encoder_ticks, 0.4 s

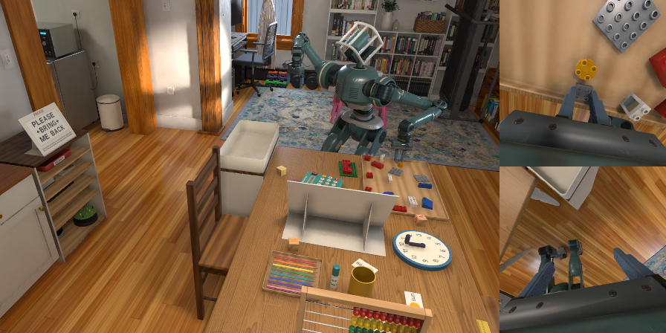R joints -8 129 31 122 -47 84 -136, 321 -266 1054, 0 0 -100, 0 -100 0, 110. L joints 106 132 -121 132 -111 84 47, 165 467 765, 0 1 -100, 67 -74 -1, 25. Torso joints 303. Base. Camera 2004 1405 1768, -54 -68 -49, -79 61 1
1962,3518,2399,3440,1514,3009,498,110,3257,3545,667,3553,784,3002,2581,25,303,0,0,2048

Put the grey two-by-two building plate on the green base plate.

1963,3519,2401,3437,1516,3011,497,110,3268,3517,783,3583,873,3101,2610,13,301,0,0,2048
